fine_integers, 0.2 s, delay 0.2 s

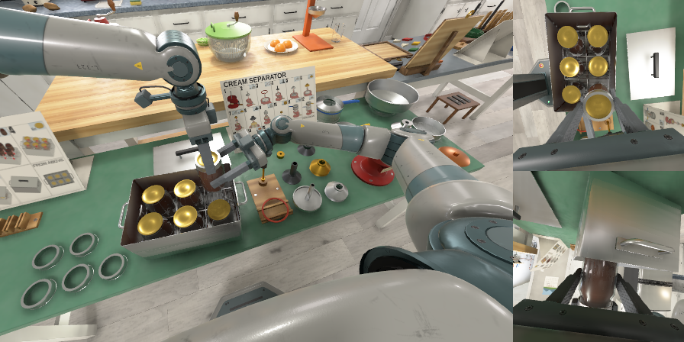R 506 -5 185, -17 95 -26, -99 -17 0, 77. L 507 -9 247, 0 1 -100, 100 4 0, 73. Base. Camera 128 -25 653, 58 -19 -79, -32 -95 0
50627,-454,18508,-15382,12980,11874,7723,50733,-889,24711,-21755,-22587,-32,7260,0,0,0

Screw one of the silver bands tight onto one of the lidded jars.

50523,-385,18663,-16220,12285,12516,6718,50783,-895,24928,-30137,-8864,69,6260,-6,3,1
